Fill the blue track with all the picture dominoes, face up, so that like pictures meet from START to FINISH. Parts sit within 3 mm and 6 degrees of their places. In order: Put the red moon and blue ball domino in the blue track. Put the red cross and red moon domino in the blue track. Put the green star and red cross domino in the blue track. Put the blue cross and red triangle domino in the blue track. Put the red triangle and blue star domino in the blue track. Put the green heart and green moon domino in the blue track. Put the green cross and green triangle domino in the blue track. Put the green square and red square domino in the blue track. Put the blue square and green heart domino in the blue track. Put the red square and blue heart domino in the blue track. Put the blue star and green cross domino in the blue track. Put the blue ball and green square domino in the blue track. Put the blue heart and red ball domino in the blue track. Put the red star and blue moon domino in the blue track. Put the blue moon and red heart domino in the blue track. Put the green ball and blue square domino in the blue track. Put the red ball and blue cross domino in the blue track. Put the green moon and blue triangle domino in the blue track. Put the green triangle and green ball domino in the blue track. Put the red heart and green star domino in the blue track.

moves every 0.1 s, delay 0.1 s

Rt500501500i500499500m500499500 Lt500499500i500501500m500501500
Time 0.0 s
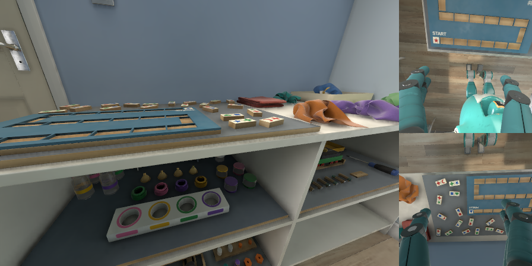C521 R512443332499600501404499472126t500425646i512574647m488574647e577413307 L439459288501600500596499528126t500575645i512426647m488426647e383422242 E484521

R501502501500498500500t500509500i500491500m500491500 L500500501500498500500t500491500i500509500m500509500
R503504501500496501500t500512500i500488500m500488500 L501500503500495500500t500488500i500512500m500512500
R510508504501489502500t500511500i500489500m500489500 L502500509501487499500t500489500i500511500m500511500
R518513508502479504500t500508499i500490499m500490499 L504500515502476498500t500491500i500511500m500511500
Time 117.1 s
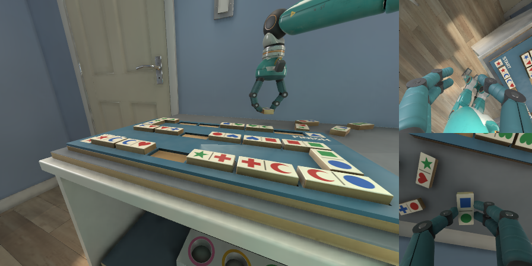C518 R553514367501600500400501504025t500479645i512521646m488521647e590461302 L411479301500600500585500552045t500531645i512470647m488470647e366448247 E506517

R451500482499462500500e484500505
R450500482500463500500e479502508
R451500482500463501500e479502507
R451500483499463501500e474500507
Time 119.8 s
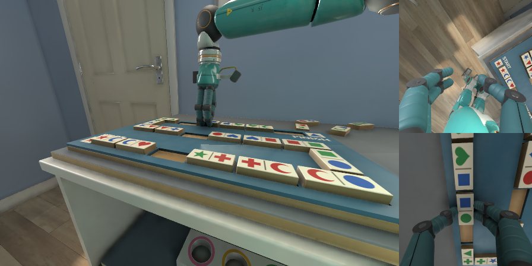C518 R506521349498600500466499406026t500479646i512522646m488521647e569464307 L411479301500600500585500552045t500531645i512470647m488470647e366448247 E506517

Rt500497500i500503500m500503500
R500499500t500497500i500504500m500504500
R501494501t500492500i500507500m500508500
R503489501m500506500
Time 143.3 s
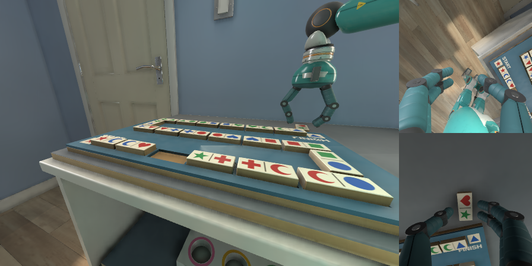C518 R575521348500600500585500447044t500469645i512530647m488530647e616464285 L411479301500600500585500552045t500531645i512470647m488470647e366448247 E506517

R499512499t500505500i500495500m500495500
R499507499t500505500i500495500m500495500
R500503500t500505500i500495500m500495500
Rt500505500i500495500m500495500
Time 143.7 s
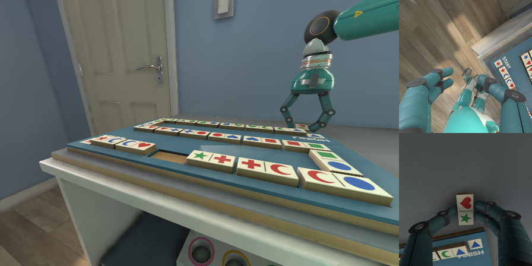C517 R575523342500600500584500446033t500475645i512524647m488525647e615464279 L410478298500600500586500551045t500531645i512470647m488470647e365447245 E506517

Rt500505500i500495500m500495500
R500499500t500501500i500499500m500499500
R499493500t500504499i500497499m500496499
R498485499500499500500t500509497i500494498m500493498
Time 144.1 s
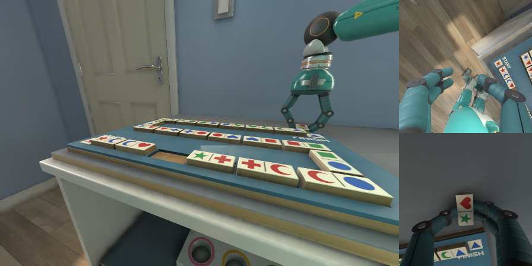C518 R574525348500600500585500447027t500478646i512521647m488521647e616465285 L411479301500600500585500552045t500531645i512470647m488470647e366448247 E506517

R490478495500495500500t500511496i500492497m500491497
R480476489500489500500t500511496
R465483482500479500500t500511496i500491497m500491497
R452492475500472501500
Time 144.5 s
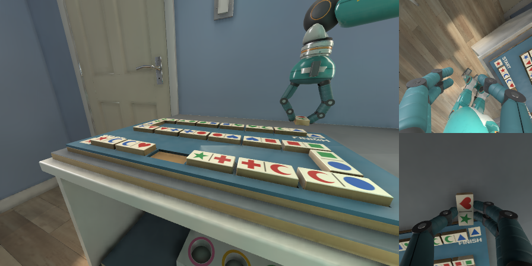C517 R570515340500600500588500453025t500479645i512521646m488521647e615461280 L410478298500600500586500551045t500531645i512470647m488470647e365447245 E506517

R445498471500468500500m500491497
R444499470500467500500e482498515
R443500470499467500500e477499518
R443500470499467500500e472500520
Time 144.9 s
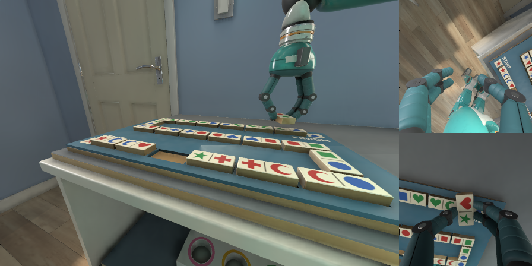C518 R548515334500600501600500498025t500479645i512521646m488520647e609461290 L411479301500600500585500552045t500531645i512470647m488470647e366449247 E506517

R443499471499467501500
R444500471499467501500
R444501470499467500500
R443500470500467500500
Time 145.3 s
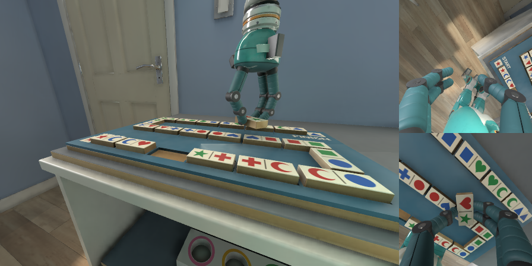C517 R524511316500600500589500545025t500479645i512521646m488520647e596459294 L411476299500600500586500551045t500531645i512470647m488470647e366446246 E506517

R443500471500467501500
R445500472500468501500
R452502475500472500500e453500509
R461505479500477500500e462500505
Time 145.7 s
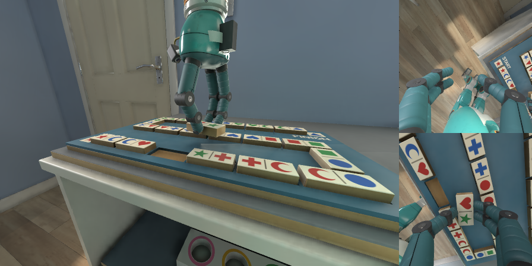C517 R500511304500600501558499582025t500479645i512521646m488520647e574460302 L411476298500600500586500551045t500531645i512470647m488470647e366446246 E506517

R476506487499486500500e476501502
R489505494499493501500
R497504499500498501500
hold
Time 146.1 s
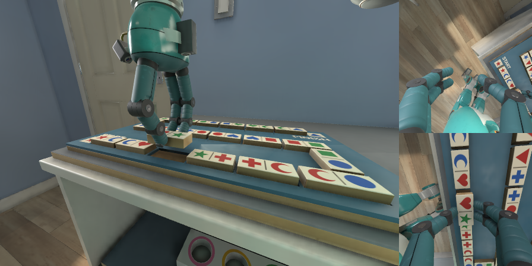C518 R488516301500600500535500594025t500479645i512521646m488520647e563463307 L411479301500600500585500552045t500531645i512470647m488470647e366448247 E506517

hold
hold
R501504499
R501508498501500500500
R500509499
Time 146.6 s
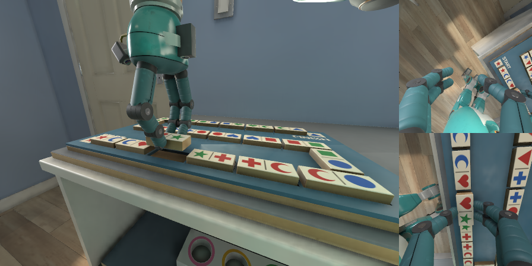C518 R488517300500600501535500594025t500479645i512521646m488520647e563463307 L411479301500600500585500552045t500531645i512470647m488470647e366448247 E506517

R500508499
R500507500
R500504500
R500502500
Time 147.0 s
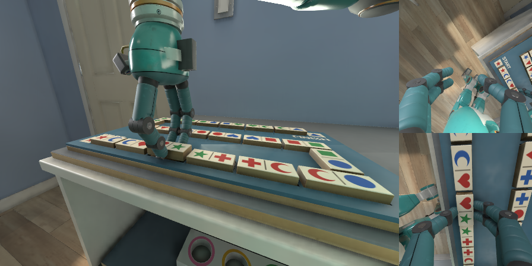C518 R488521300500600501535499594025t500479645i512521646m488520647e563465307 L411479301500600500585500552045t500531645i512470647m488470647e366448247 E506517

hold
hold
Ri500492498
R500500500t500505499i500496499m500496499
Rt500499500i500501500m500501500
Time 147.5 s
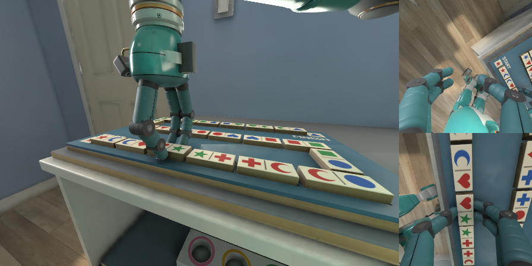C518 R488521300500600501535499594025t500479645i512521646m488521647e563466307 L411479301500600500585500552045t500531645i512470647m488470647e366448247 E506517

R500499500t500498500i500502500m500502500
Rt500497500i500503500m500503500
Rt500496500i500504500m500504500
R500497500t500493500i500507500m500507500
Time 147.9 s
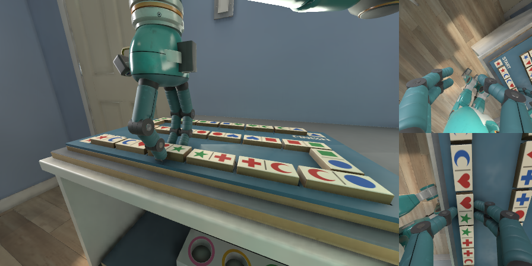C518 R488521300500600501535499594030t500476645i512523647m488523647e563465307 L411479301500600500585500552045t500531645i512470647m488470647e366448247 E506517

R500483500
R499467501
R499457501t500498500
R500454500
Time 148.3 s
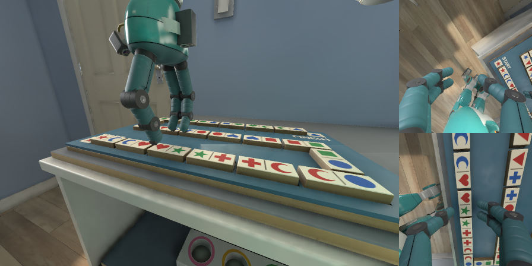C518 R488512300500600501535499594043t500470645i512529647m488529647e562461307 L411479301500600500585500552045t500531645i512470647m488470647e366448247 E506517

R500454500
R500455500499500500500e499466493
R500459501e500463491
R500465501e499471492
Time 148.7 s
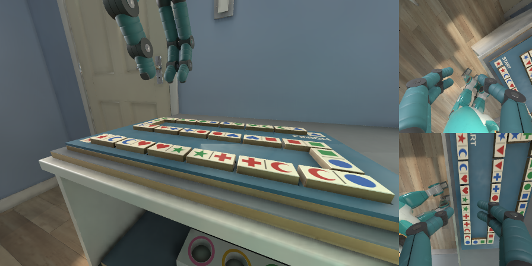C518 R488492300500600501535499594043t500469645i512530647m488530647e562449305 L411479301500600500585500552045t500531645i512470647m488470647e366448247 E506517

R500473500e499481494
R500482500e499485495
R500491500e500489496
R500497500e501495498
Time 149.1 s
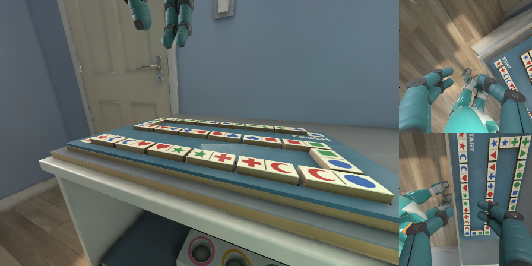C518 R488481300500600501535499594043t500469645i512530647m488530647e562439302 L411479301500600500585500552045t500531645i512470647m488470647e366448247 E506517

R500500500499500500500
hold
hold
hold
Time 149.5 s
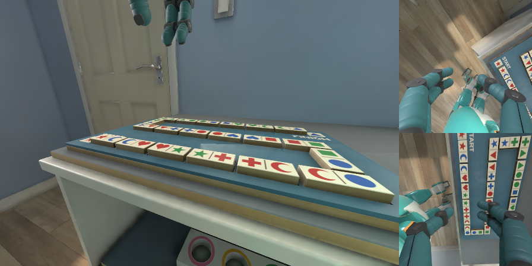C518 R488481300500600500535500594043t500469645i512530647m488530647e562438302 L411479301500600500585500552045t500531645i512470647m488470647e366448247 E506517

hold
hold
hold
hold
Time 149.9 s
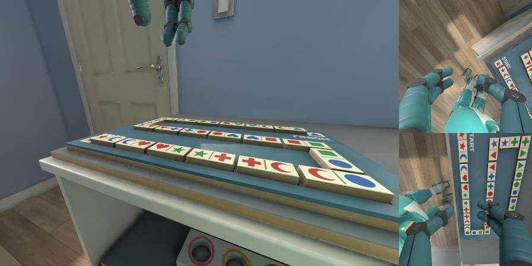C518 R488481300500600500535500594043t500469645i512530647m488530647e562438302 L411479301500600500585500552045t500531645i512470647m488470647e366448247 E506517

hold
hold
hold
hold
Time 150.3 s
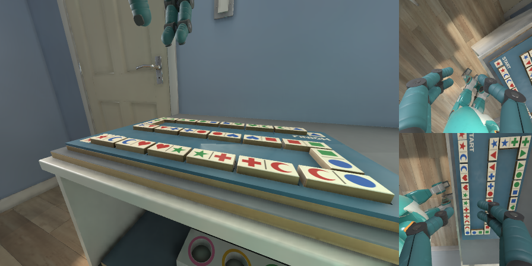C518 R488481300500600500535500594043t500469645i512530647m488530647e562438302 L411479301500600500585500552045t500531645i512470647m488470647e366448247 E506517

done
